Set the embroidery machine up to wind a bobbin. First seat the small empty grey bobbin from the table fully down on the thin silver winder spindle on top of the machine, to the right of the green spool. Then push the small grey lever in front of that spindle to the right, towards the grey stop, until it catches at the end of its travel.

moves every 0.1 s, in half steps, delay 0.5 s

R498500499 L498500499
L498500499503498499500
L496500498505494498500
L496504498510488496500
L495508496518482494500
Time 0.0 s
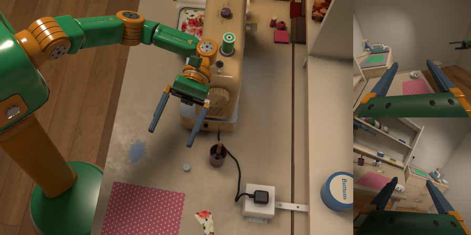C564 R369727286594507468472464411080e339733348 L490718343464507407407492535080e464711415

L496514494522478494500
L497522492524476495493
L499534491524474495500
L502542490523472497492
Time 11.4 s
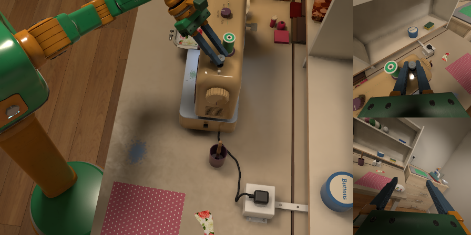C564 R369727286594507468472464411080e339733348 L522726402560565454440500420019e443713429

hold
L498504499
L498498499
L499494497
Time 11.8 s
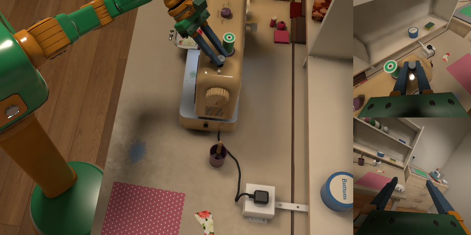C564 R369727286594507468472464411080e339733348 L523726402561565454440500420019e443714429

hold
L496500498
L498502499
L498504499
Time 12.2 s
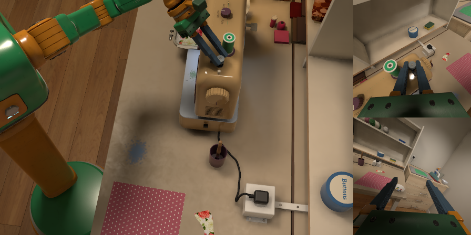C564 R369727286594507468472464411080e339733348 L522727402561565454440500420019e443714429

L499506497
L499506497
hold
hold
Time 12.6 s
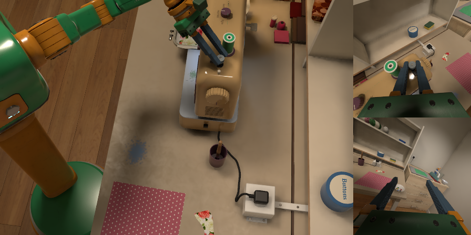C564 R369727286594507468472464411080e339733348 L522726402560565454440500420019e443713429

L499502497
L499498497
hold
hold
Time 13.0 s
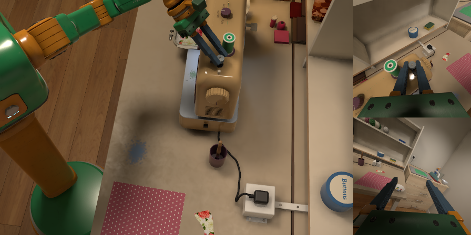C564 R369727286594507468472464411080e339733348 L522726402561565454440500420019e443714429

L499500497
L499502497
L499504497
L499506497
hold
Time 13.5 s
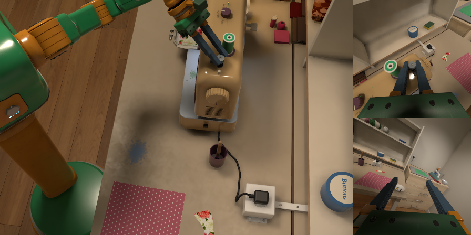C564 R369727286594507468472464411080e339733348 L522726402560566454440500420019e443713429

hold
hold
L499506497
L499510497
L498510499
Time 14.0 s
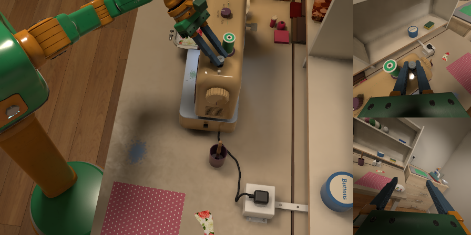C564 R369727286594507468472464411080e339733348 L522727402560565454440500420019e443714429

L498510499
L499508497
L499504497
hold
hold
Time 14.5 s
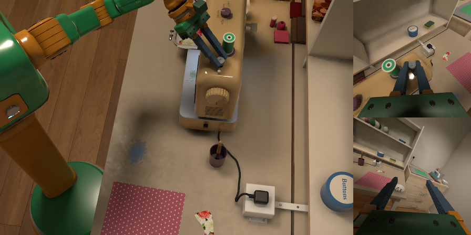C564 R369727286594507468472464411080e339733348 L522729402560565454440500420019e442714428

L501504498501500503510
L501504498502500501508
L501502498500500500500
hold
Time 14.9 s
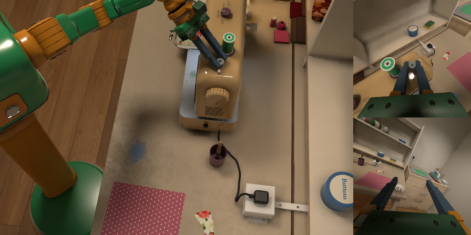C564 R369727286594507468472464411080e339733348 L522730402561565454440500420019e442715428

L493498501
L484498508
L475498513
L473496513
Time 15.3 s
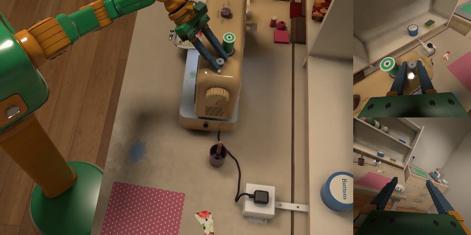C564 R369727286594507468472464411080e339733348 L522730402560566455440500420027e442715428

L474498505
L477500493
L485500483
L492500482
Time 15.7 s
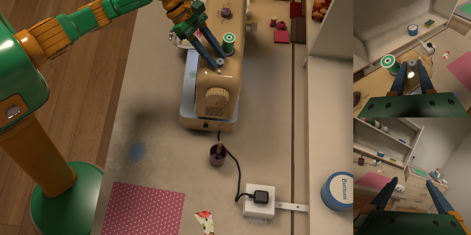C564 R369727286594507468472464411080e339733348 L520730404560565455440500420027e439715429

L497500481
L497500481
L496500483
hold
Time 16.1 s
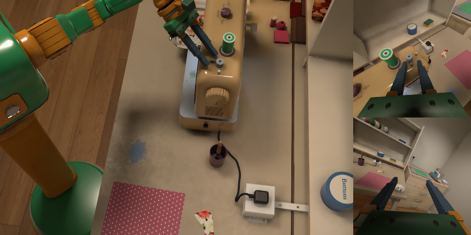C564 R369727286594507468472464411080e339733348 L515730404561565455440500420027e436716429

hold
hold
L490494502
L482488508500500500521
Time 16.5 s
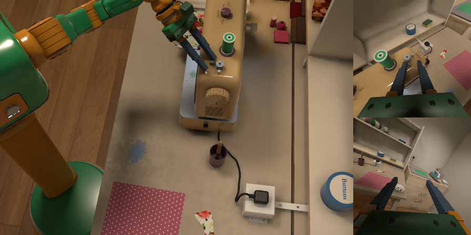C564 R369727286594507468472464411080e339733348 L515730401560566455440500420027e436717428

L465478511
L453468513502500501533
L448462511
L451464508500502500511
L464474504
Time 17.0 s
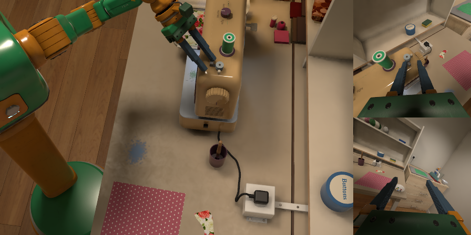C564 R369727286594507468472464411080e339733348 L513729401560565454440500420028e435717429

L478484502
L489492500
L496498498
hold
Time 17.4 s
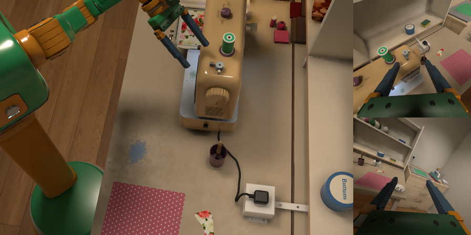C564 R369727286594507468472464411080e339733348 L505723404560566455440500420071e431716430

L499500497
hold
hold
hold
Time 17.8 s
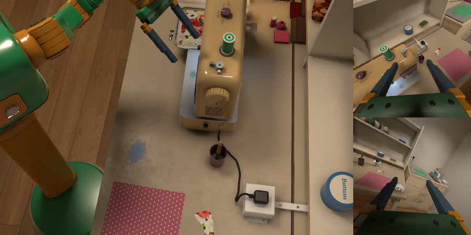C564 R369727286594507468472464411080e339733348 L499718405560565454440500420080e428715431

hold
hold
hold
hold
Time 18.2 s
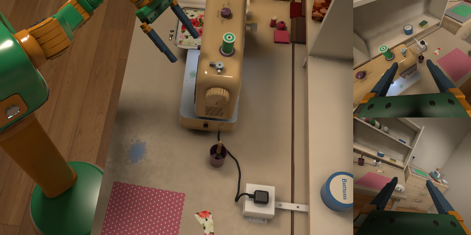C564 R369727286594507468472464411080e339733348 L499718405560566454439500420080e428715431

hold
hold
hold
hold
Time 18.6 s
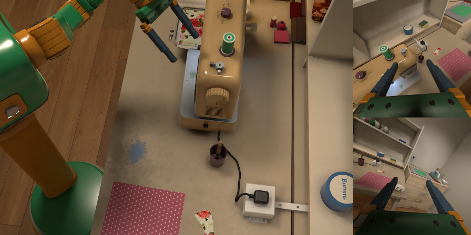C564 R369727286594507468472464411080e339733348 L499718405560566454439500420080e428715431

done
